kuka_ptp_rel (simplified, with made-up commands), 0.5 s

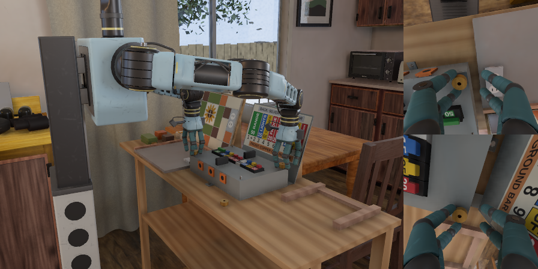R joints 84 18 -106 55 -84 73 -167, 584 -143 80, -1 0 -100, 91 40 -1, 43, tips 18 -34 132, 19 25 131, -19 25 131, -19 -26 131. L joints 56 50 -80 124 -118 88 161, 354 142 80, 1 -1 -100, 3 100 -1, 41, tips 18 25 131, 19 -32 132, -19 -25 131, -19 25 131. Torso joints 745. Base. Camera -145 -1078 497, 39 88 -26, 91 -41 -2

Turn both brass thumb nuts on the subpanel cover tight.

R: PTP_REL {A1 2.25, A2 12.35, A3 -1.90, A4 18.91, A5 -3.15, A6 -2.02, A7 6.71}
R: GRIP(34.4)
R: SET_thumb({thumb_x -0.1, thumb_y 0.1, thumb_z -0.1})
R: SET_ring({ring_x 0.0, ring_y 1.3, ring_z 0.4})
L: PTP_REL {A1 0.89, A2 -12.10, A3 -0.21, A4 -6.52, A5 -0.95, A6 3.78, A7 4.29}
L: GRIP(34.4)
L: SET_index({index_x 0.0, index_y -0.1, index_z 0.0})
L: SET_middle({middle_x 0.0, middle_y 0.0, middle_z 0.1})
SET_base({forward -0.1, left 0.6, turn_left 0.24})
